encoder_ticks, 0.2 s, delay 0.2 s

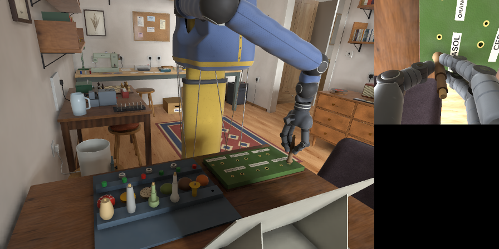R joints 86 15 -114 98 -65 -7 -8, 675 38 856, -1 1 -100, -100 -1 1, 5, tips 0 -13 177, 15 13 178, -15 14 178. Torso joints 850. Base. Camera 1310 -721 1293, -86 35 -36, 37 93 3
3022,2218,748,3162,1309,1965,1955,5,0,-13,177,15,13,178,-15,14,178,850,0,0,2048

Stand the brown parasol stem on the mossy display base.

3017,2217,746,3158,1313,1962,1952,0,0,-10,174,15,9,177,-15,10,177,850,0,0,2048
